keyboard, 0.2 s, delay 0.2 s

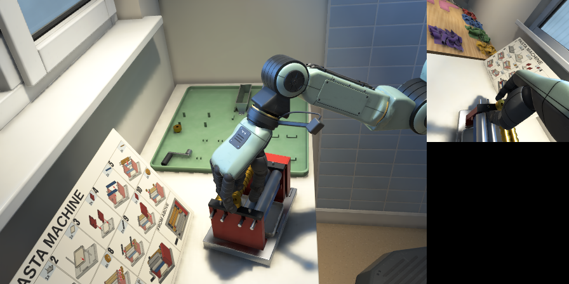R -1 563 563, -1 100 0, -85 -1 -52, 16, tips 22 33 149, 20 84 151, 8 52 89, -14 48 80. Base. Camera 720, -7 59 81, 99 11 0

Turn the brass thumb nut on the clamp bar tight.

> d1 w11 x1
